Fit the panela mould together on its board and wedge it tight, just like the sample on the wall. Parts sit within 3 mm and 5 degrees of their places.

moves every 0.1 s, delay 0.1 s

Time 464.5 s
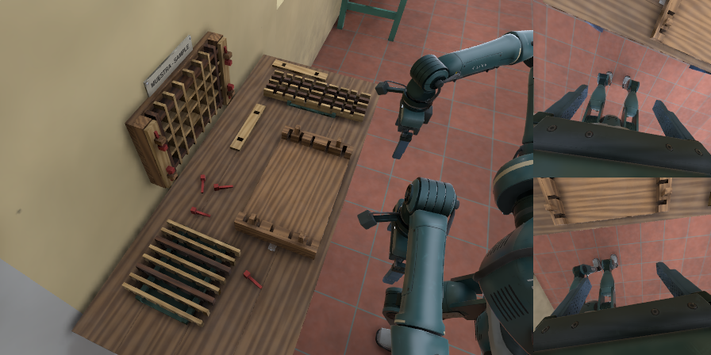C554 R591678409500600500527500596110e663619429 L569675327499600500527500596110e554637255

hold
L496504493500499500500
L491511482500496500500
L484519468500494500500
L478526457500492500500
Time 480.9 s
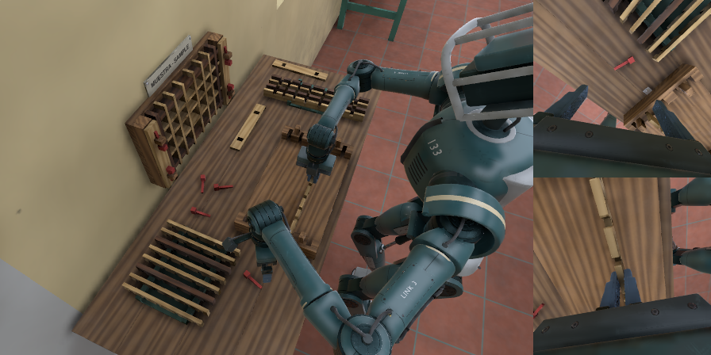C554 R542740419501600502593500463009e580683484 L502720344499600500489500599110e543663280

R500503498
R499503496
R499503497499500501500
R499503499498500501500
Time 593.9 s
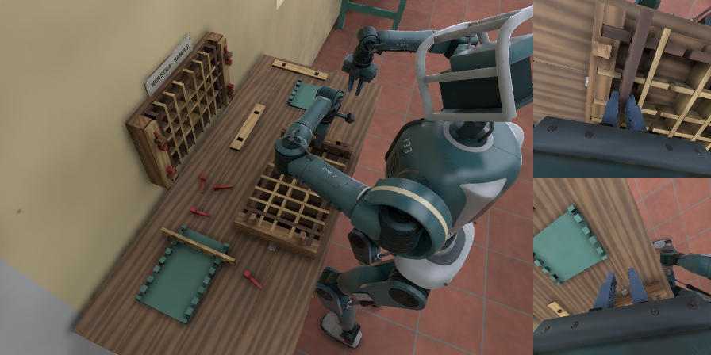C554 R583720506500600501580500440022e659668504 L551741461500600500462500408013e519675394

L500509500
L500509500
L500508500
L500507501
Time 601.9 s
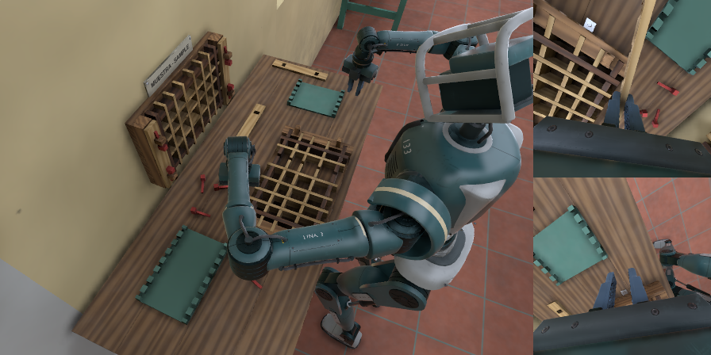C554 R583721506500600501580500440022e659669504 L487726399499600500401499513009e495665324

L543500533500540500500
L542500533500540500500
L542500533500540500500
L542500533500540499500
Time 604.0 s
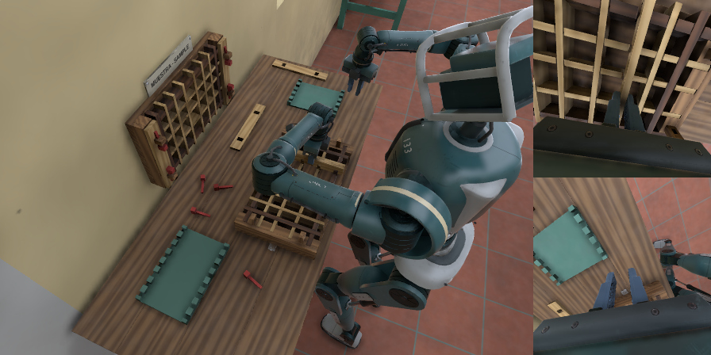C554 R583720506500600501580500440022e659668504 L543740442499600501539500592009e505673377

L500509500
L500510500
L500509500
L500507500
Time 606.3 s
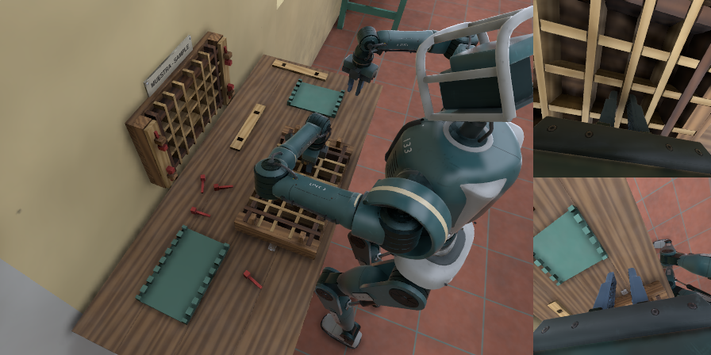C554 R583720506500600501580500440022e659668504 L543750441499600500539500592018e507678378

L490458490
L481457479
L470467467
L463481458
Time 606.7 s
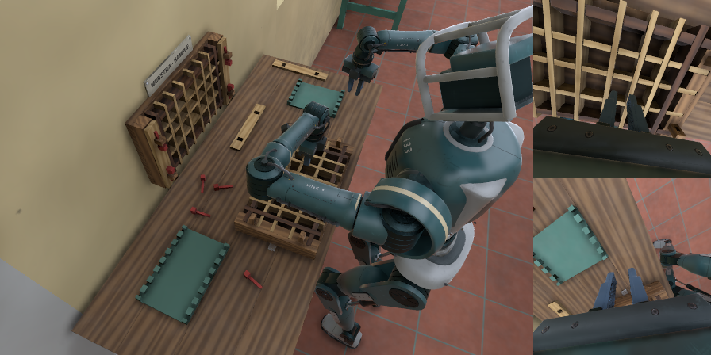C554 R583720506500600501580500440022e659668504 L537733436499600501539499592018e502670372

L458489453
L458490452
L458491452
L458491453
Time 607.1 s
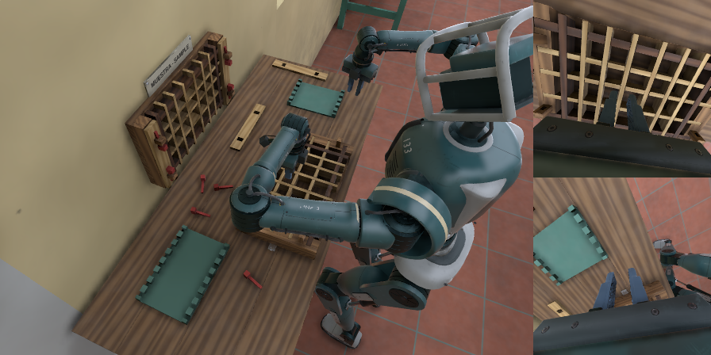C554 R583720506500600501580500440022e659668504 L520728416499600501539499592018e494666349

L458491453
L459491453e505492445
L458491452e510493448
L457491452e513495452
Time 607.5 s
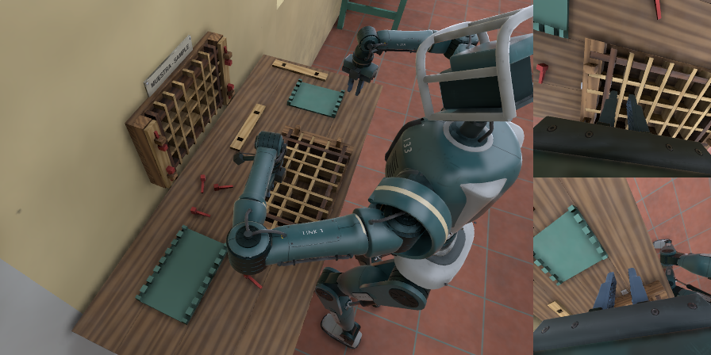C554 R583720506500600501580500440022e659668504 L503724397500600501539499592018e495663325

L458491453e515496455
L460491456
L467493463
L475495471
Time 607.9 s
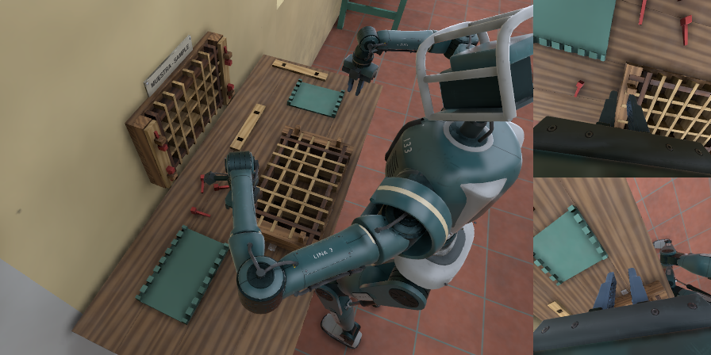C554 R583720506500600501580500440022e659668504 L486720378500600501539499592018e501661306

L486497484
hold
hold
hold
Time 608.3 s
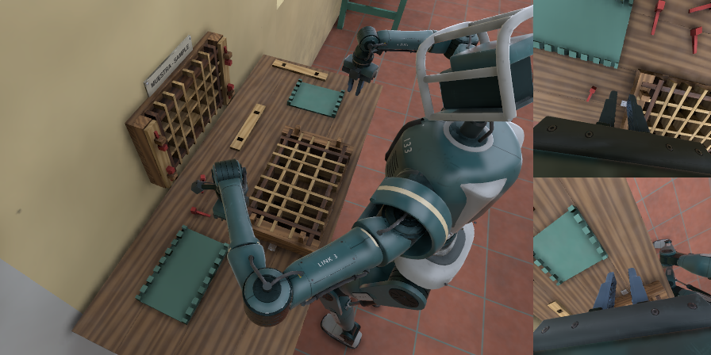C554 R583720506500600501580500440022e659668504 L481719372500600501539500592018e503661300

hold
B500500501
B501498508
B502496520
B504494536
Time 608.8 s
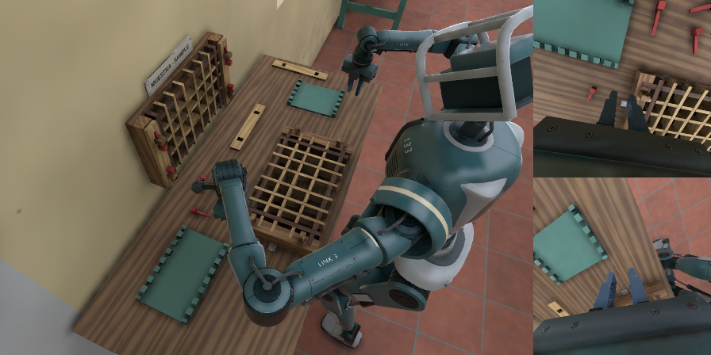C554 R583720506500600501580500440022e658668504 L481719371499600500538500592018e504661300

B506492549
B508490562
B509489570
B510488575
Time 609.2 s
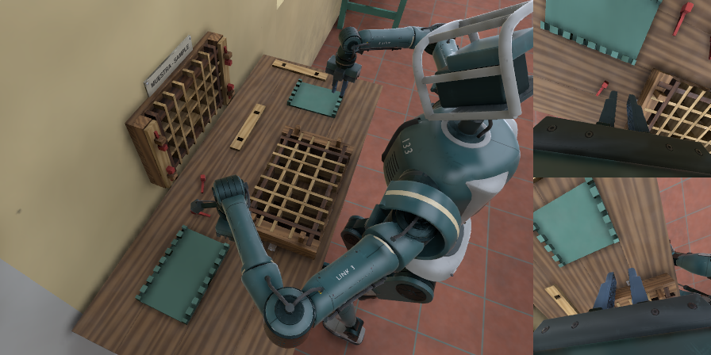C554 R566720504500600501587500452022e641668512 L483719358499600500526500597018e515661289

B510488576
B509488575
B508489571
B508490562
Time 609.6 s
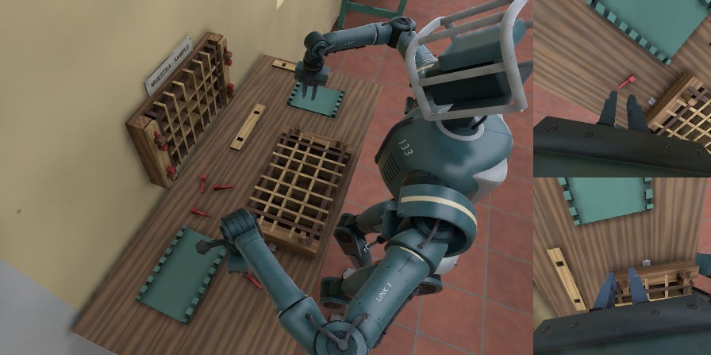C554 R538720496500600501596500472022e610668521 L489719335499600500504500600018e536661276

B507492551
B505494539
B502496525
hold
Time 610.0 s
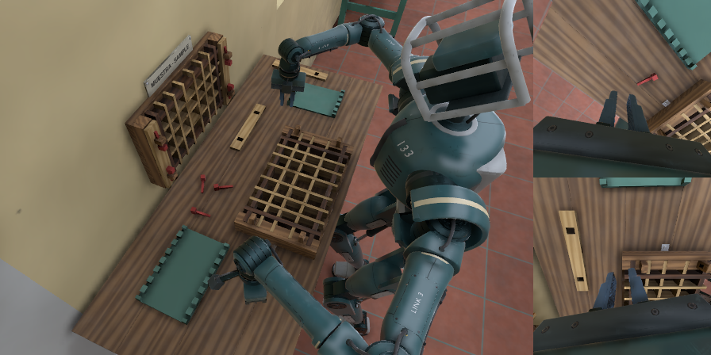C554 R520721487500600501599500487022e587668523 L497719321499600500488500599018e552661269

hold
hold
hold
hold
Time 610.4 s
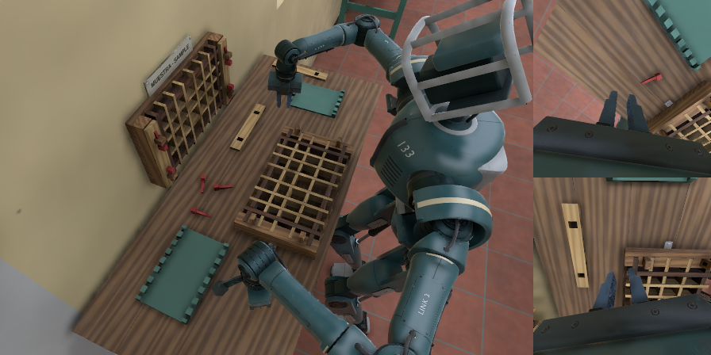C554 R519720486500600501599500489022e585668523 L498719319499600500487500599018e554661268

R491505508497503500540
R480512516494506501540
R469518525490509502540
R463522530488511503540
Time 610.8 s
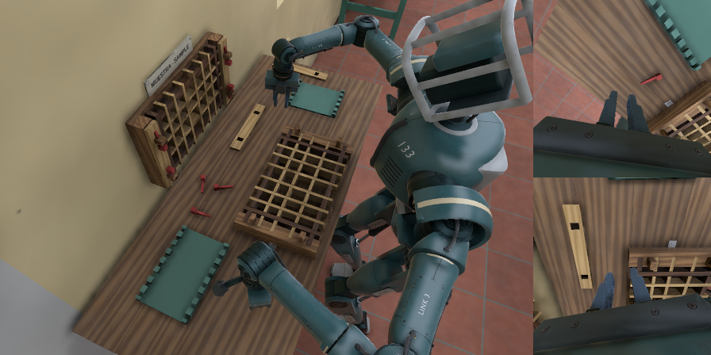C554 R515723489500600497599500485032e584668523 L498719319499600500487500599018e554661268

R461528530488512504540
R463534526489511504540
R470539517492508503540
R479542507495505502540
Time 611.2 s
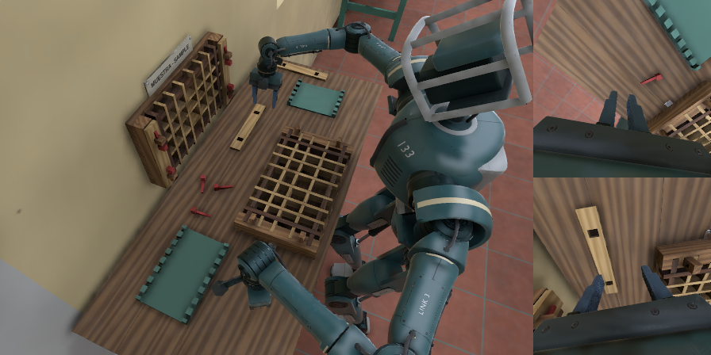C554 R500734501494598480595499469068e578674520 L498719319499600500487500599018e554661268

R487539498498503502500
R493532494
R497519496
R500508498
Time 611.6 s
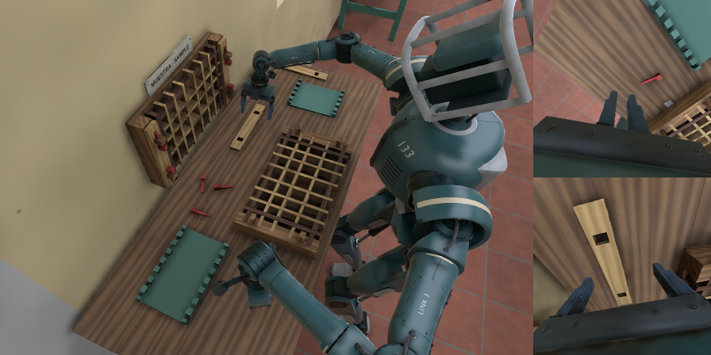C554 R493750501491597476594500465104e572680516 L498719319499600500487500599018e554661268

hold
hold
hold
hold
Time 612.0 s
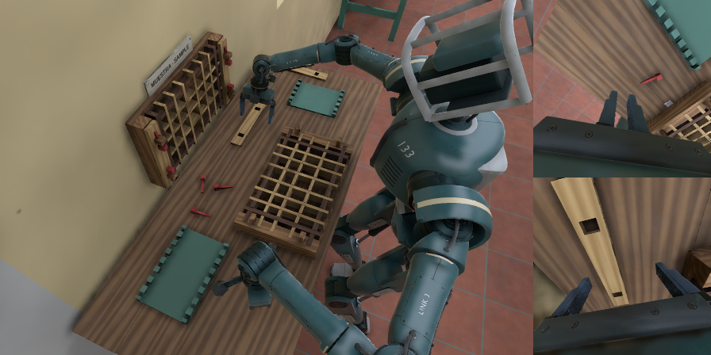C554 R493752500491597476594500465108e572681515 L498719319499600500487500599018e554661268

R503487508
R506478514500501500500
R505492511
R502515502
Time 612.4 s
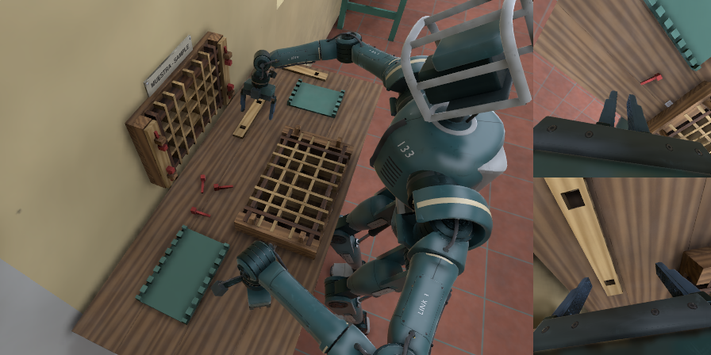C554 R494747504491597476593500464108e574679517 L498719319499600500487500599018e554661268

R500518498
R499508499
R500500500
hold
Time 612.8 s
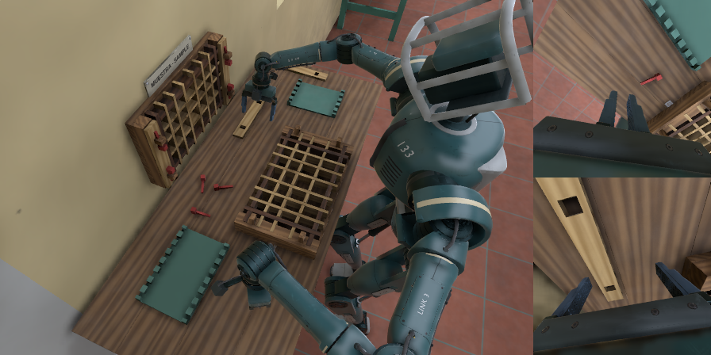C554 R495752504491597476593500464108e574681516 L498719319499600500487500599018e554661268

R500500501501500499500
R498501504507500497500
R495502508513501495500
R494502511516501493500
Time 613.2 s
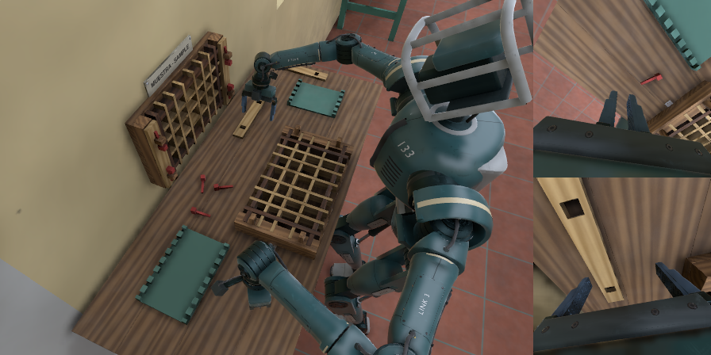C554 R495752505493598480593500464108e573680516 L498719319499600500487500599018e554661268

R495501511516501493500
R497500507511500496500
hold
hold
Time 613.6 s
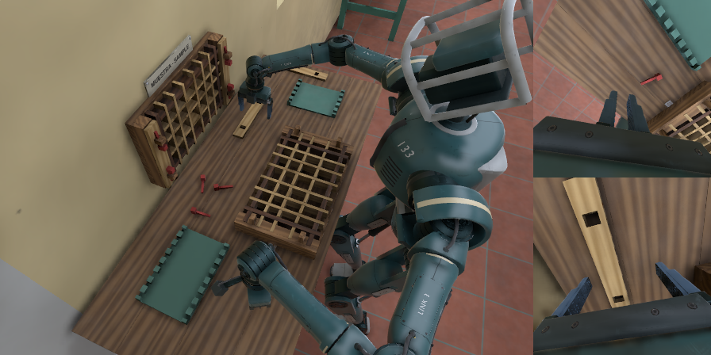C554 R492752509500600500593500463108e566679512 L498719319499600500487500599018e554661268

hold
R502509504
R503517507
R503520506
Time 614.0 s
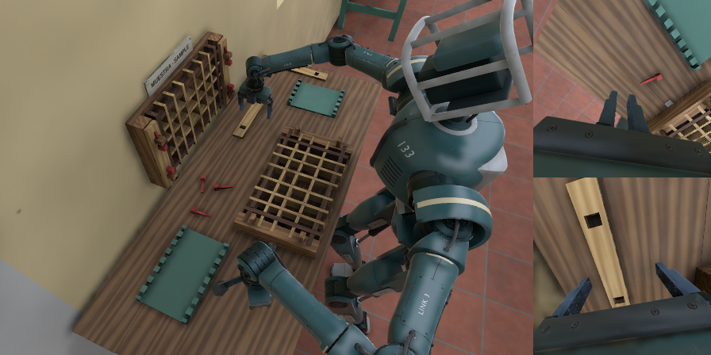C554 R493753509500600501593500463108e566680512 L498719319499600500487500599018e554661268

R501516503
R501510501
hold
hold
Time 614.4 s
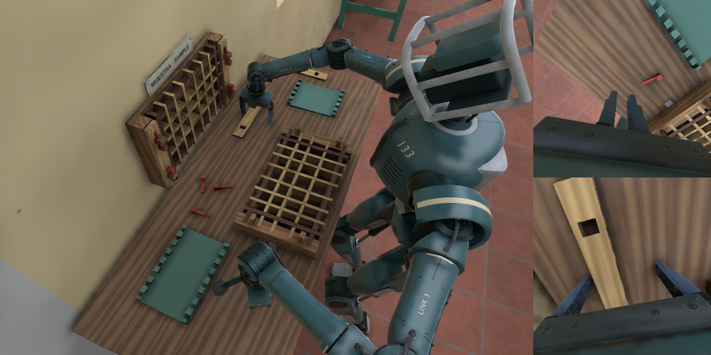C554 R494760511500600500593500463108e566683511 L498719319499600500487500599018e554661268

R500500500500500500460
R500500501500500500460
R500500501500500500460
R500500500500500500460
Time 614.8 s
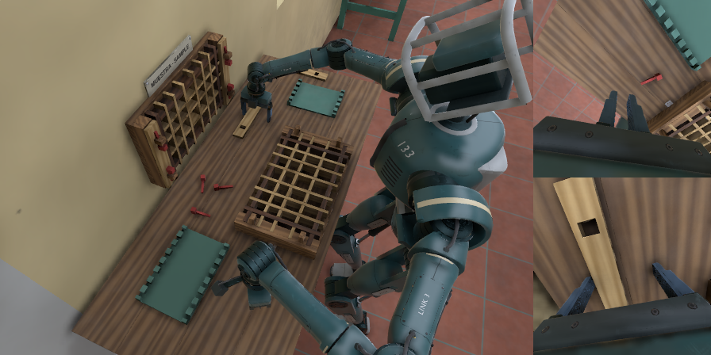C554 R494760511500600500593500463094e566683511 L498719319499600500487500599018e554661268

R500500500500500500460
R500500499500500500460
R500500500500500500460
R500500500500500500460
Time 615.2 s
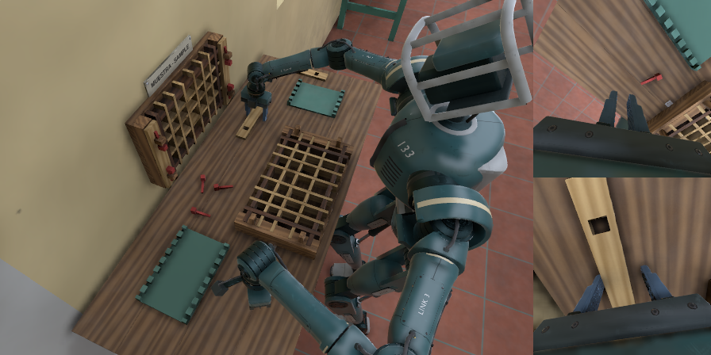C554 R494760511500600500593500463058e566683511 L498719319499600500487500599018e554661268

R500500500500500500460
R500500500500500500460
R500500500500500500490
R500500500500500500490
R500500500500500500490
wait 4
R500485500
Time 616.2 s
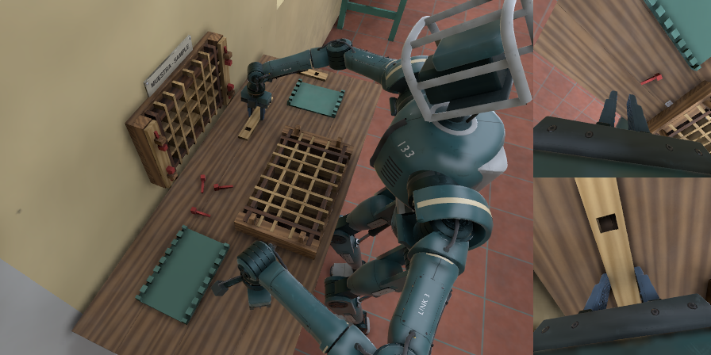C554 R494760511500600500593500463041e566683511 L498719319499600500487500599018e554661268

R500468500
R499450500
R501442498e505475509
R505440488500503499500e508474509
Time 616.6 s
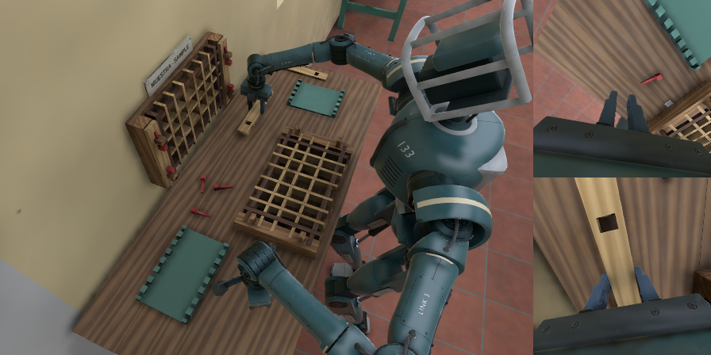C554 R493749511500600501593501463041e568678514 L498719319499600500487500599018e554661268

R510446475500508499500
R517467458500512500500
R522485446499516500500
R525497439499518499500
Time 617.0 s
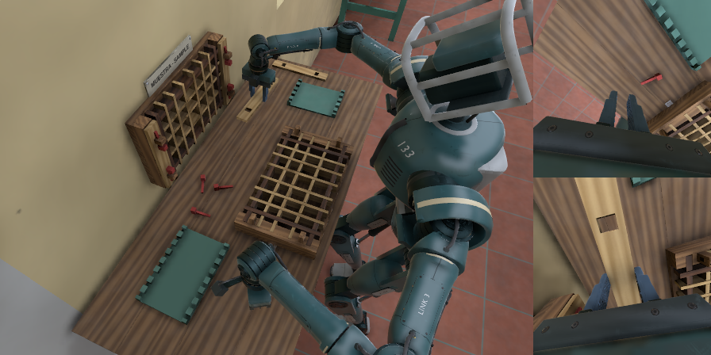C554 R497727502500600502589501454041e572670517 L498719319499600500487500599018e554661268

R525499438499518499500
R526501437500518500500
R526501438500518500500
R525501438499518500500
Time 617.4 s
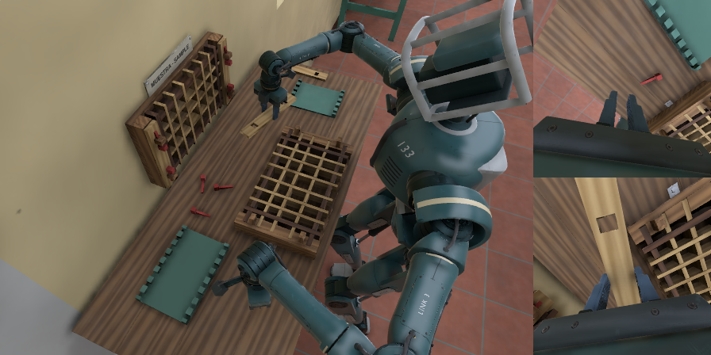C554 R508726477499600501574501433041e572671517 L498719319499600500487500599018e554661268

R524501438499518499500
R523501437499518499500e472504481
R520500436499519500500
R514500435500520500500
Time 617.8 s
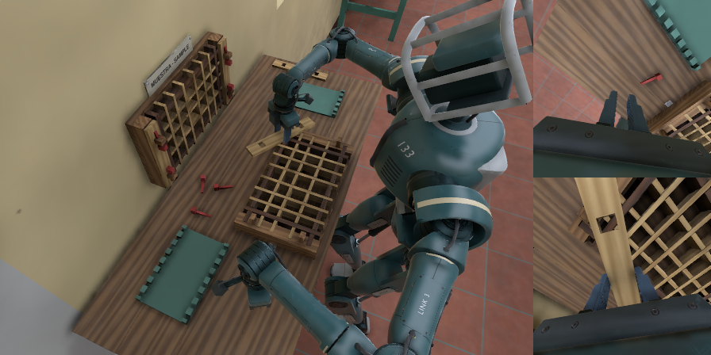C554 R518726451499600501555501416041e564673512 L498719319499600500487500599018e554661268

R508500435500521500500
R501500435500523500500
R496500434499524500500
R491500434499524500500
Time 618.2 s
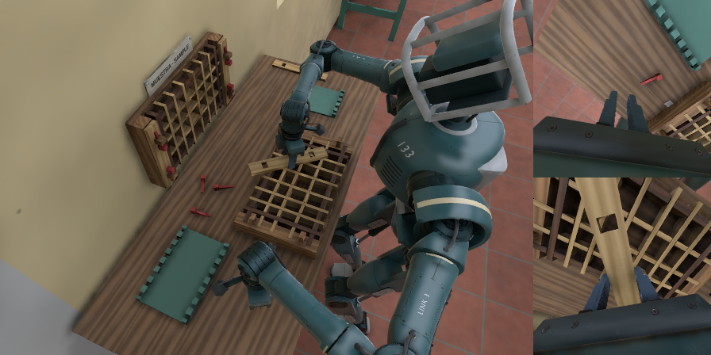C554 R522726424499600501527501404041e547676496 L498719319499600500487500599018e554661268

R488500436499524500500
R486500436500525500500
R485501436500525501500
R486504441500523501500
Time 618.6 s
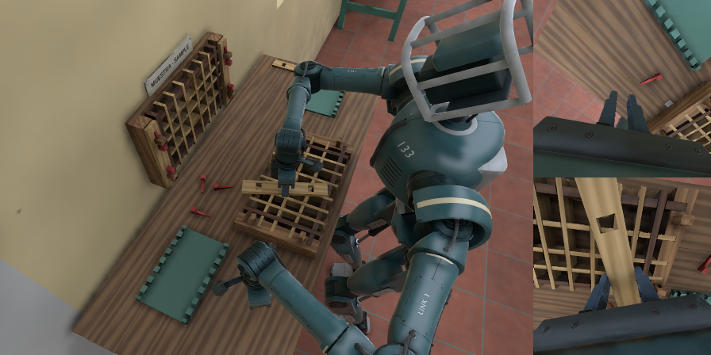C554 R518726397500600500492500400041e535678471 L498719319499600500487500599018e554661268

R488509450499520501500
R492519467499513501500
R496525484499506501500
R498518496
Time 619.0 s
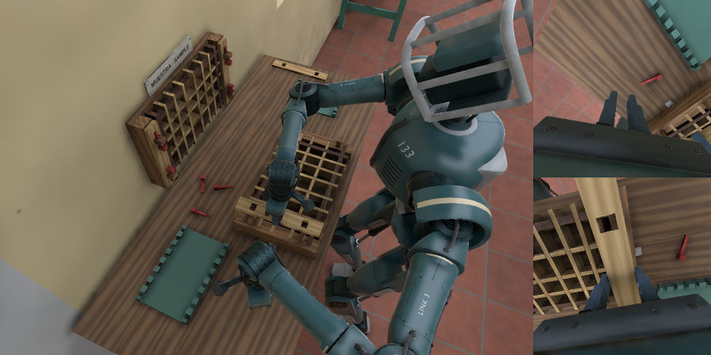C554 R514730376500600500465500406041e532680450 L498719319499600500487500599018e554661268

R499507500
R499501501500500500500
R499500501
hold
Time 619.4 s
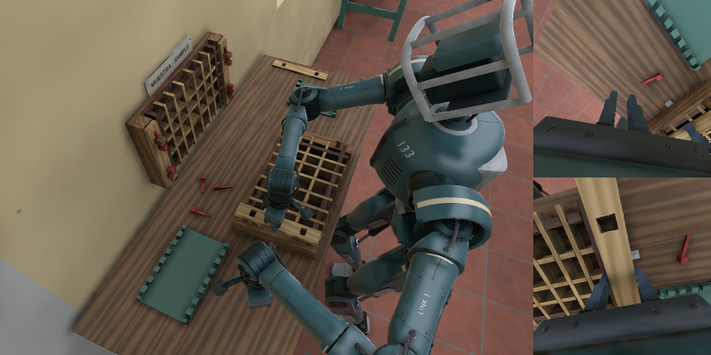C554 R514735375499600499464499407041e532682449 L498719319499600500487500599018e554661268

hold
hold
R500502500
R500505500
R500506500
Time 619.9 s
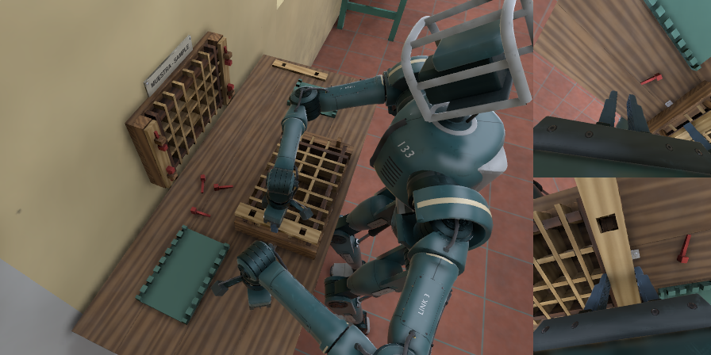C554 R513735375499600499464499407041e532682449 L498719319499600500487500599018e554661268

R500505500
R500505499
R501506500
hold
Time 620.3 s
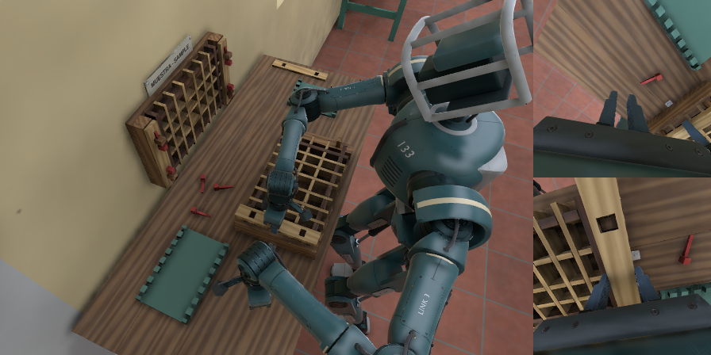C554 R513737375499600499464499407041e533683449 L498719319499600500487500599018e554661268

R500501500
hold
hold
R500505500
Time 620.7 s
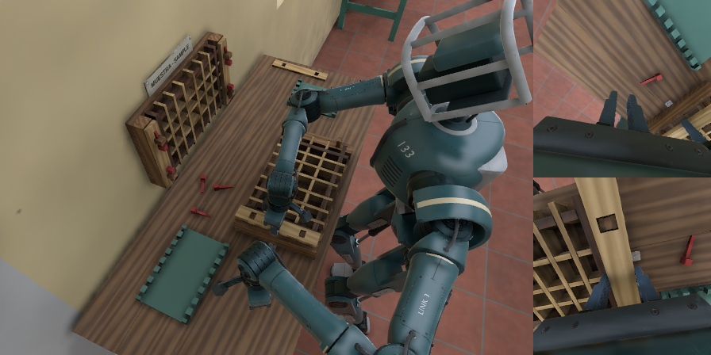C554 R514738375499600499464499407041e533684449 L498719319499600500487500599018e554661268

R500511500
R500514500
R500513500
R500510500
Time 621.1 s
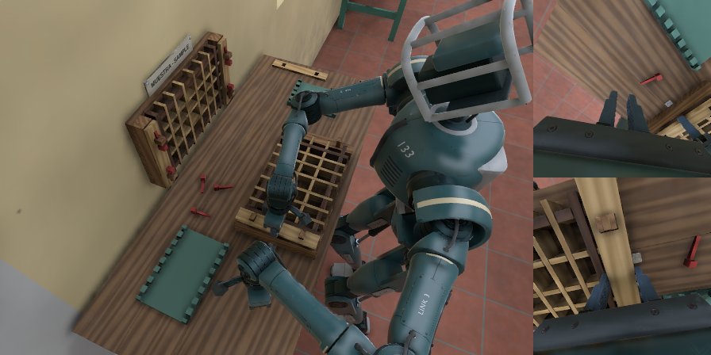C554 R513742375499600499464499407041e533686449 L498719319499600500487500599018e554661268

R500508500
R500504500
hold
hold
R500501500500500500513
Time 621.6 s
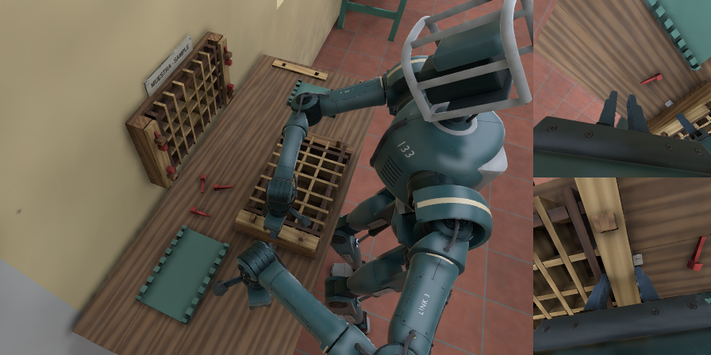C554 R514745375499600499464499407041e534687449 L498719319499600500487500599018e554661268

hold
hold
hold
hold
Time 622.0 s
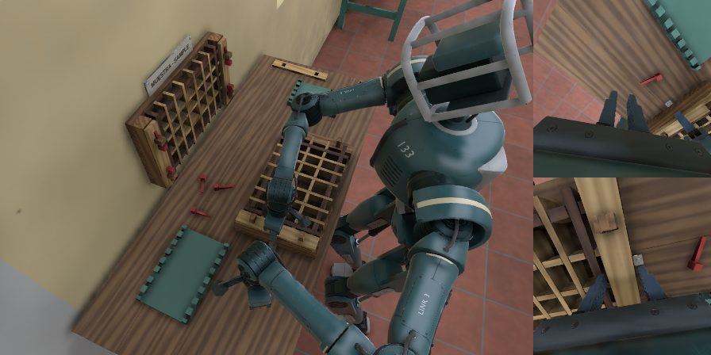C554 R514745375499600500464499407054e534687449 L498719319499600500487500599018e554662268

hold
R500486500
R500473500
R500467500
R500472500
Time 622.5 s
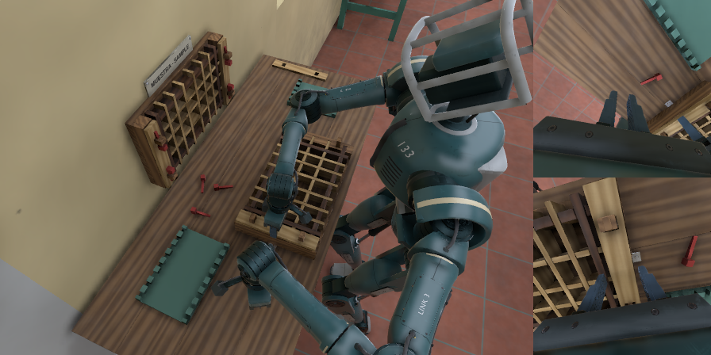C554 R514738375499600499464499407054e533685449 L498719319499600500487500599018e554661268

R500482500
hold
hold
hold
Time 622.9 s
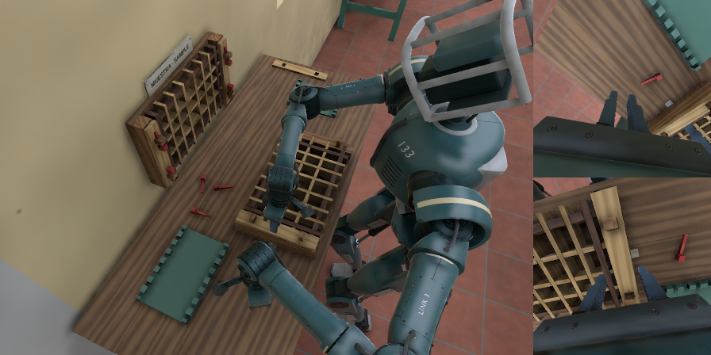C554 R513732375499600500464499407054e532681449 L498719319499600500487500599018e554661268

B499498500
B498491499
B495482499
B494476498
B493474498
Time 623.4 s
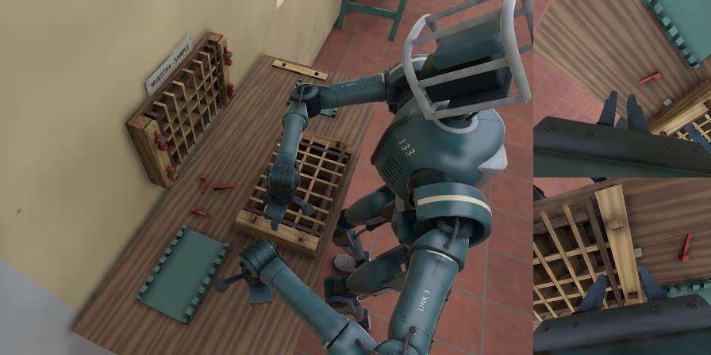C554 R515732378499600500464500407054e534681452 L499720322499600500487500599018e555661272

B494478498
B496486499
hold
hold
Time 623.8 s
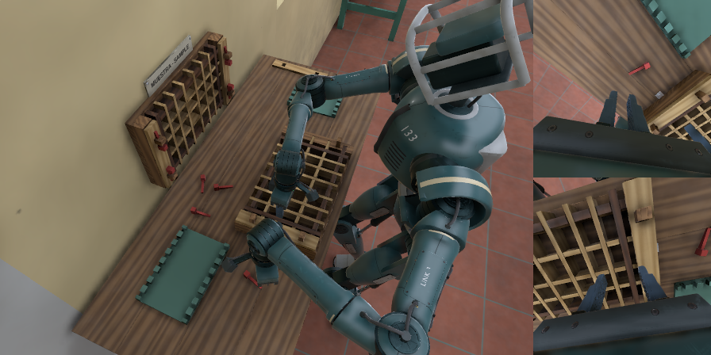C554 R518732388499600499463499407054e537681462 L503719332499600500487500599018e558661281

hold
hold
hold
hold
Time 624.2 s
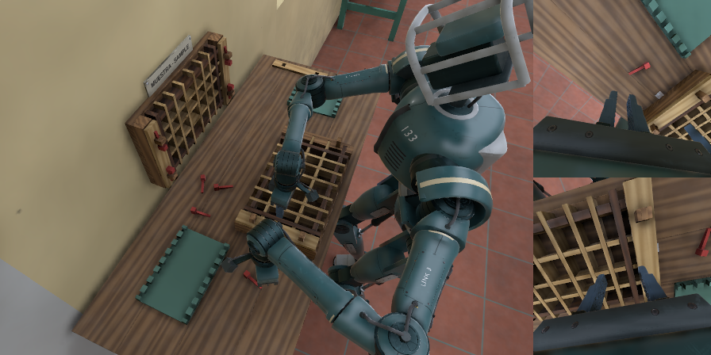C554 R518732387499600500463499407054e537681461 L502719332499600500487500599018e558661281

hold
R502500516500500501508
R505500534
R507501552501500501500
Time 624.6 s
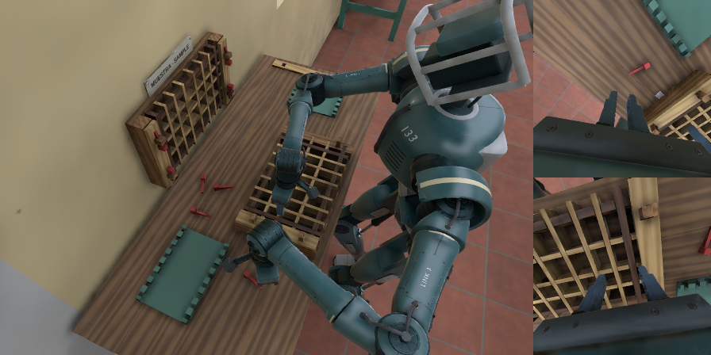C554 R519732392498600500463499407059e537681464 L502719331499600500487500599018e558661281

R509501561501500502500
R510501567501500502500
R510500568501500502500
R509500567502500502500
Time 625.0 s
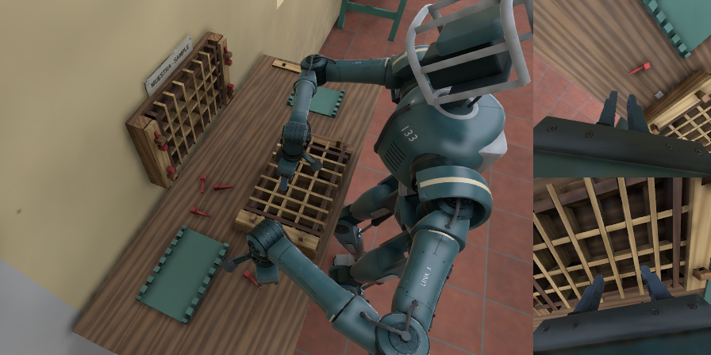C554 R522733417495600500463499407062e542681487 L502719332499600500487500599018e558661281

R509501568502501502500
R510501568502500502500
R510500569501500502500
R510500568501500502500
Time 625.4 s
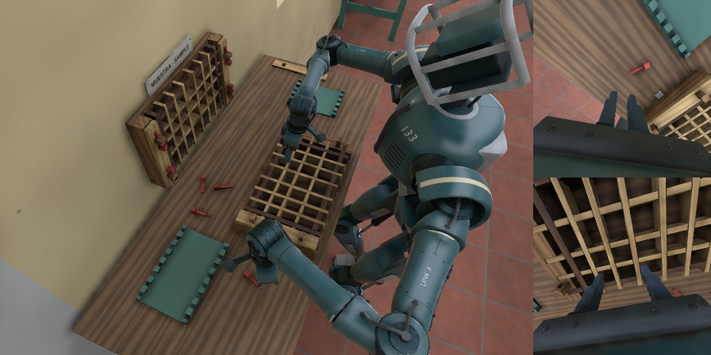C554 R526733445492600502463499407062e557679512 L502719332499600500487500599018e558661281

R510501568502500502500
R509501568502500502500
R509500567501501502500
R510500568501501502500
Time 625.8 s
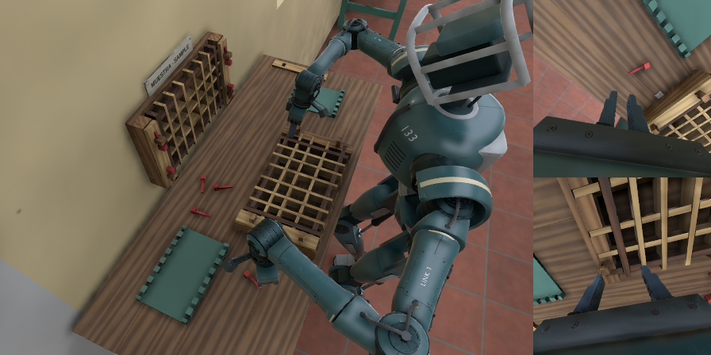C554 R529733474489599504463500407062e579675530 L502719332499600500487500599018e558661281

R510501567501500502500
R510500568502500502500
R510500568502500502500
R510500568501500502500
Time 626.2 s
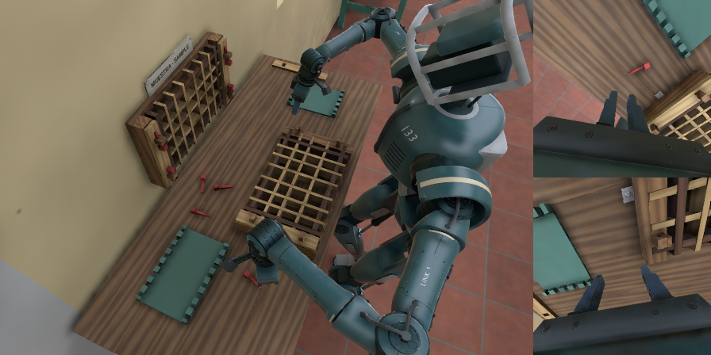C554 R533733502486599506463500407062e603669537 L502719332499600500487500599018e558661281

R509500569501500503500
R510501568501501503500
R510501567501501502500
R509500567502500502500
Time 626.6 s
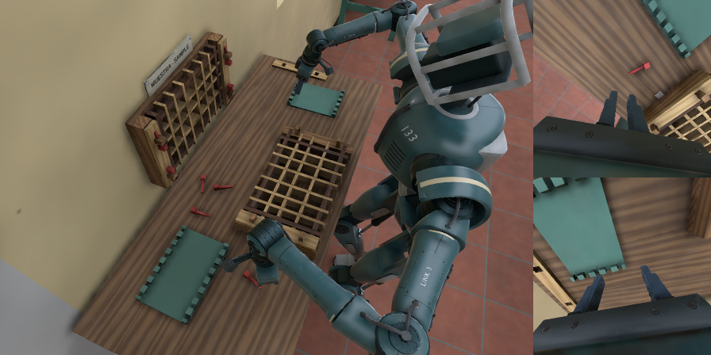C554 R537734530483598507462500407062e619663538 L502719332499600500487500599018e558661281

R509500568502500503500
R510500567
R510501567501500502500
R509503567501500503500
